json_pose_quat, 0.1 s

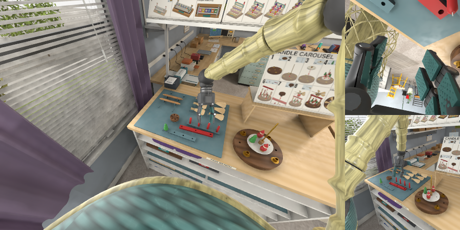R 609 29 157, -58 -25 -77, 40 -92 0, 55. Camera 125 30 660, 64 26 -72, 38 -93 0
{"arm": {"position": [0.609, 0.029, 0.157], "rotation": [0.069, 0.921, 0.193, -0.331], "gripper": 0.055}}

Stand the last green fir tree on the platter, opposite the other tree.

{"arm": {"position": [0.602, 0.080, 0.152], "rotation": [0.038, 0.934, 0.112, -0.336]}}
